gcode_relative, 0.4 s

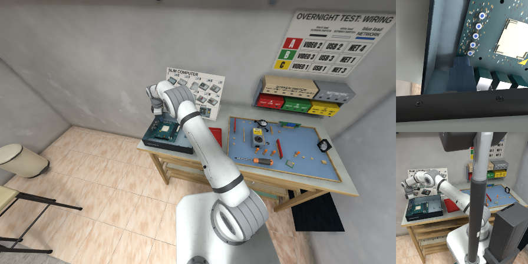R 693 313 882, 0 0 -100, -100 -1 0, 0. Base. Camera -1 140 1536, 64 -8 -76, -12 -99 0

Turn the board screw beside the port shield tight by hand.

G91 G1 X0.3 Y-0.2 Z0.8 A-0.6 B-0.3 C-44.1 S0.0
